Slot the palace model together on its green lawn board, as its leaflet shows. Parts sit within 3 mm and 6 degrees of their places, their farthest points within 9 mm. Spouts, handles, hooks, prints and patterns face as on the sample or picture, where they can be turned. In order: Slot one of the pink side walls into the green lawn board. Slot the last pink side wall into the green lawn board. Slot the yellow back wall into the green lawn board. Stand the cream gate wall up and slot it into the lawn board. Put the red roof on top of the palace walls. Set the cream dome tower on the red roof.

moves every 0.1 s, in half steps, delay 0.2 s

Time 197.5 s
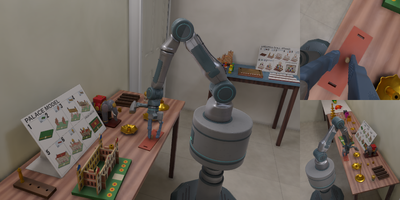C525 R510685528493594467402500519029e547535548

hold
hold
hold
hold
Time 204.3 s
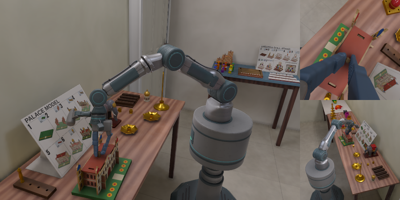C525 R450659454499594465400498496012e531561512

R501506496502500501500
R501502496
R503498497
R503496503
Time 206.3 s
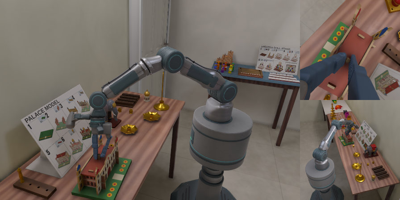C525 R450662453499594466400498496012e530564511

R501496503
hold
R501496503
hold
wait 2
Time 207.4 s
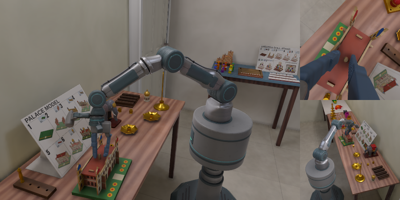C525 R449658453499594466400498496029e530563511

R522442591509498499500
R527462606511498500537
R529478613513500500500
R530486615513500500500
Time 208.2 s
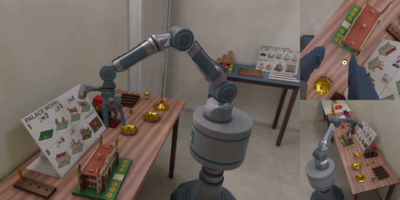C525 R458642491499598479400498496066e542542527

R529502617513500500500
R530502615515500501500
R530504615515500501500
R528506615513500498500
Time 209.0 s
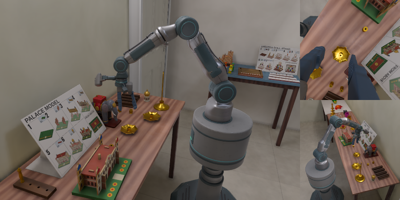C525 R469645540499600496400499494066e551532544

R528510615513500498500
R528510617513498498500
R528510615513500500500
R528508615515500501500
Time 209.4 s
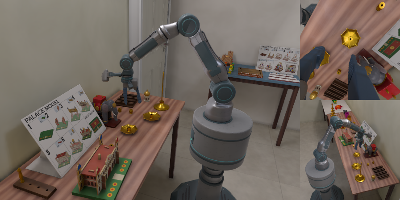C525 R475647564499600504400499494066e554529552

R531508614515500501500
R528510615515500501500
R528510615513500500500
R527510612513500500500
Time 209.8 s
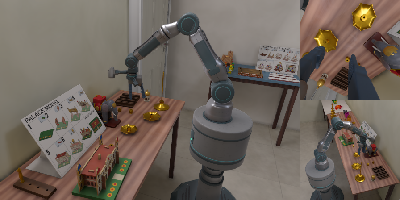C525 R481649588498599513400499494066e556529560

R528508610513500500500
R527510608515500501500
R525510607515500501500
R524510603513500500500
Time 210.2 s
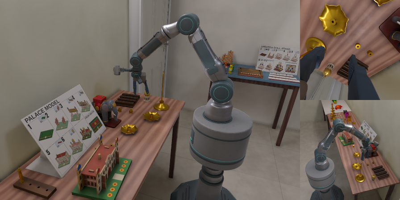C525 R486651611498598521400499493066e557530568

R523510600513500500500
R524512596513500500500
R522512591513498500500
R520512584511498500500
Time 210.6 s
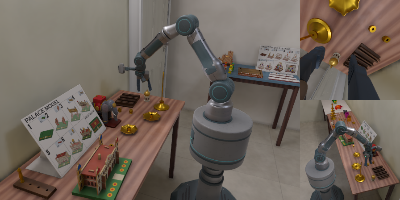C525 R491654633498596529400499493066e557532576

R519516577510500502500
R516518566508502501500
R511518545506500500500
R506514524
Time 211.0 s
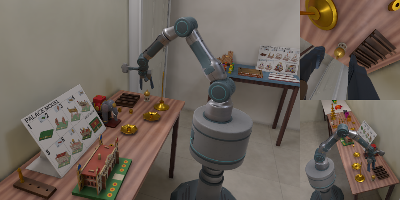C525 R496658651497594535400500493066e557536584

hold
hold
hold
hold
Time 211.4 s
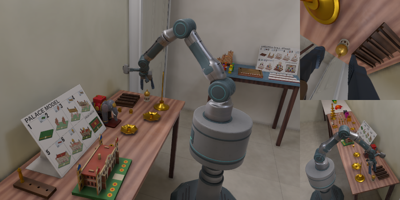C525 R496660656497593537400500493066e556538588

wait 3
R501498496
R500498494
hold
hold
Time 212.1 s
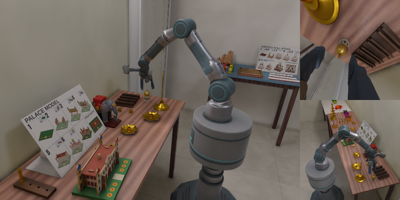C525 R496660656497593537400500493066e556538588

hold
R502516505502500501500
R504536512
R504556518
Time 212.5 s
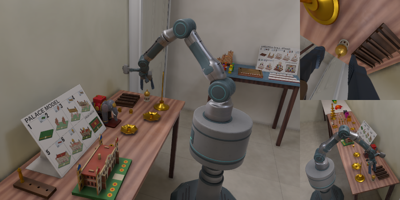C525 R496661655497593537400500492066e556538588

R503560522
R504558523
R508548520
R508534514
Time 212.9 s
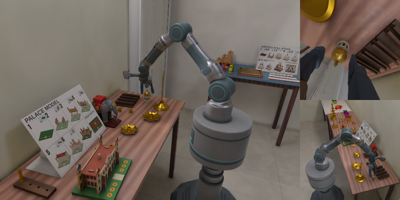C525 R497673660497593538400500492066e552544593

R508520507
R506508502
hold
hold
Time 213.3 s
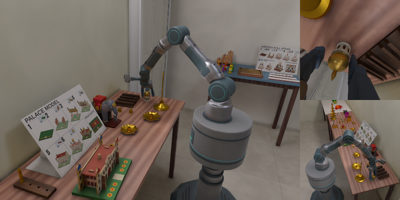C525 R498680663497593538400500492066e549550597

R501496498500500500460
R501496498500500500460
R503498499500500500460
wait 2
R501496496
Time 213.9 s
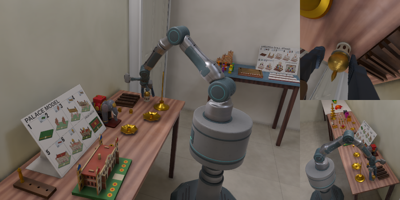C525 R498680663497593538400500492066e549550597

R501496496500500500460
R501496498500500500490
R501496498500500500490
R501496498502500501490
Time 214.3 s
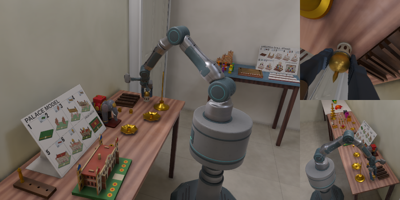C525 R498680663497593537400500492046e549550597

hold
hold
hold
hold
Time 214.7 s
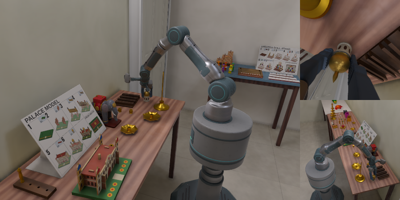C525 R498680663497592538400500492046e549550597

R502468494
R500438487500496500500
R493416466500490500500
R489414443498484499500
R483418424499480497500
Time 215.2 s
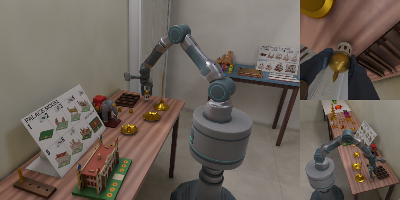C525 R498672661496592538400499490046e553543593

R483430413500476500500
R480444403500472500500
R478452396498470499500
R478460392498470499500
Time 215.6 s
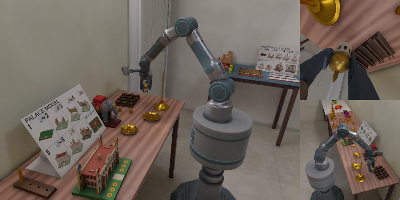C525 R495658648491592538403500477046e558534583

R478466392498470499500
R479470390498468499500
R477474389498468499500
R477478387497468501500
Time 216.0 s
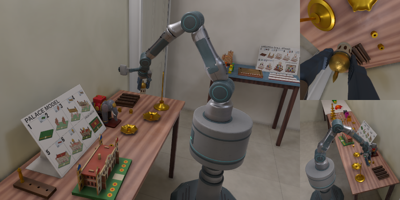C525 R490649626484592535410500457046e564527571

R476480387497468501500
R477480387498468499500
R477484387500468500500
R477486387500468500500
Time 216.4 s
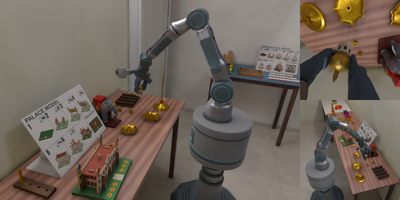C525 R485644603476592530422500437046e569522561

R476488387498468499500
R476488387498468499500
R478490385497466501500
R478492385497466501500
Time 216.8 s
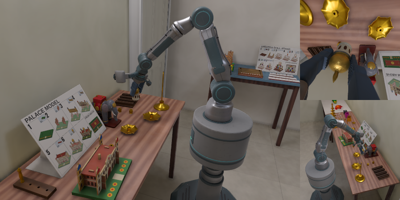C525 R480641579470592524439501421046e571521553

R478492385498468499500
R476492387498468499500
R478492385498466499500
R478494385498466499500
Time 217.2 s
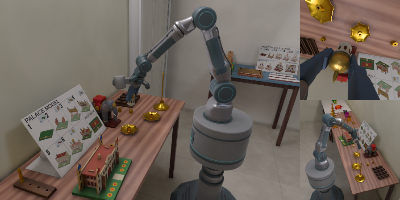C525 R475640556465592517459501409046e571520546

R477494387497468501500
R477492387497468501500
R477492387497466501500
R478494385498466499500
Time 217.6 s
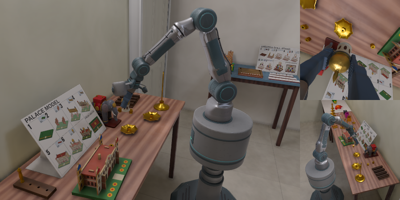C525 R470638532463592508481501402046e569522540

R478494385498468499500
R479492388498468499500
R479492390497468501500
R480494392497468501500
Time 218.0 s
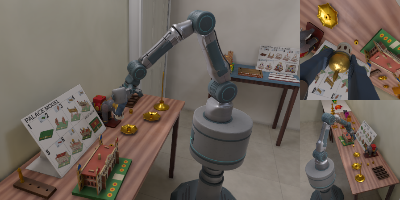C525 R465637508462593499505501400046e565524533

R481496395498468499500
R481496399498470499500
R483498402497472501500
R483502406497472501500
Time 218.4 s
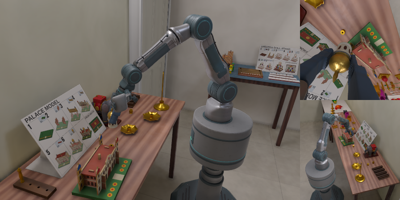C525 R461636482464593489530501405046e558530523

R484506409497474501500
R485510413498476499500
R487514421500476500500
R489520432499478502500
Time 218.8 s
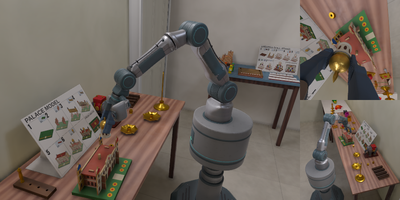C525 R457637465467593483546500411046e554535517

R492528446497484501500
R495526466497490501500
R499518485
R503508497
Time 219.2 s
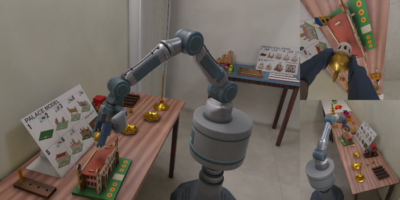C525 R454642450470593478559500419046e548543509

hold
hold
R501496503
hold
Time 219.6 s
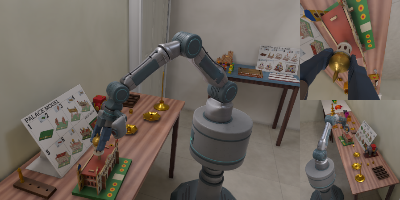C525 R454645447470593477561500421046e547545508

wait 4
R504496506
hold
hold
hold
R501504504
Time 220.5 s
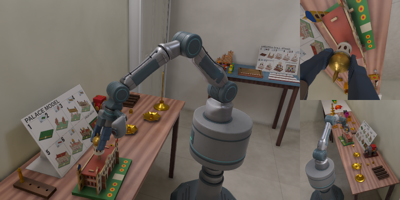C525 R454645448470592477561500421046e547545508

R502510507
R502516507497498501500
R503516503
R501520503498500499500
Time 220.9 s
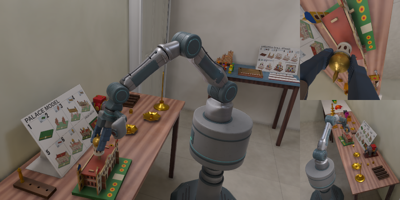C525 R454647449470592477561500421046e547545508

R502524501
R504528501
R504530501
R504528501
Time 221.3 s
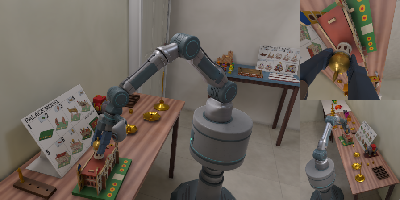C525 R454653449470592476561499421046e545547508

R502524501498500499500
R504516501499500497500
hold
R504516501
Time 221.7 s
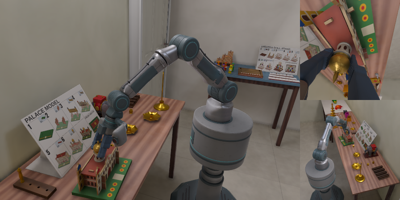C525 R454656448469592475561499421046e544549507

hold
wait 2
R504504501498500499500
R504496499497500501520
R504494499
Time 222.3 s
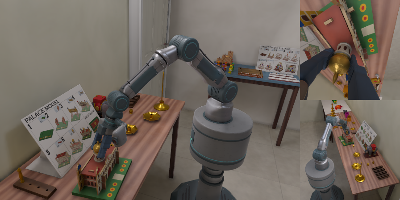C525 R454656449470592475561499421046e544549507

hold
hold
hold
hold
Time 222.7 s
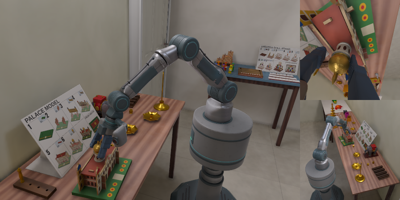C525 R454656448469592475561499421066e544548507

hold
R511472504
R519444505
R524414509
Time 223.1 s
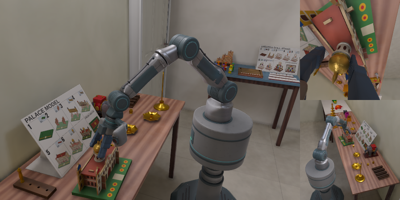C525 R454656448469592475561499421066e544548507

R522402510
R517398513
R515404512
R512426509
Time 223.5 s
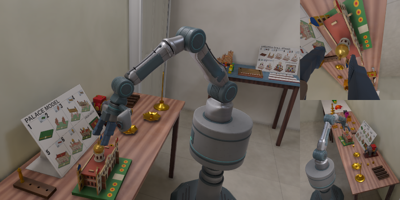C525 R458638450469591474561499421066e551540511

R509452505
R505478504
hold
hold
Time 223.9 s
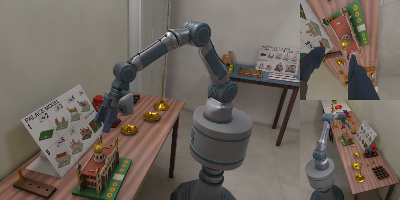C525 R460625451469592474561499421066e557534515

hold
hold
R519482511
R537466522
R554448533
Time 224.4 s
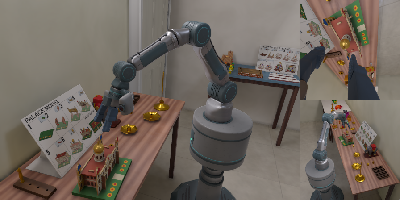C525 R460625452469592475561499421066e557534515

R562444535
R563442536
R560446535
R545460527
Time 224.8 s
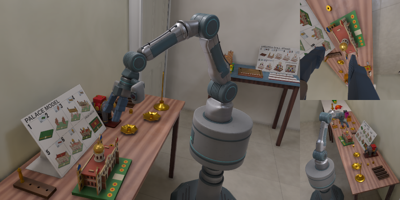C525 R471614458469591474561499421066e567526521

R529474519
R514488509
hold
hold
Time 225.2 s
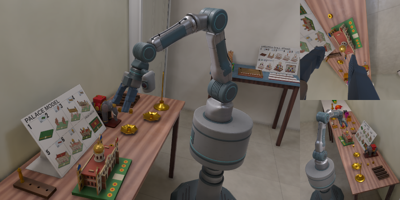C525 R479607463469592474561499421066e577520527

hold
hold
hold
hold
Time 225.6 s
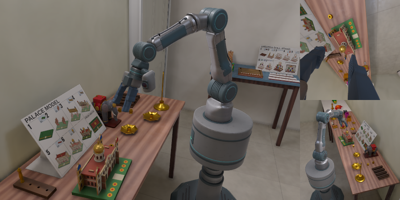C525 R479607463469592475561499421066e577520527

hold
hold
hold
hold
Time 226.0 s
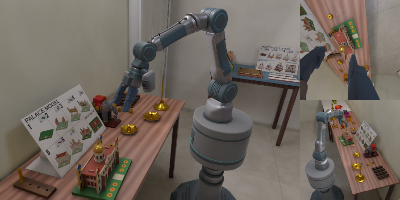C525 R479607463469592475561499421066e577520527

hold
hold
hold
hold
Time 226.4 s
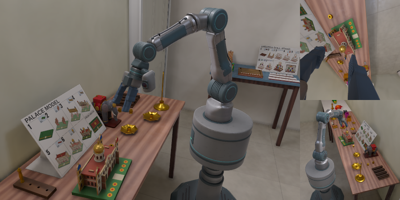C525 R479607463469592475561499421066e577520527

done
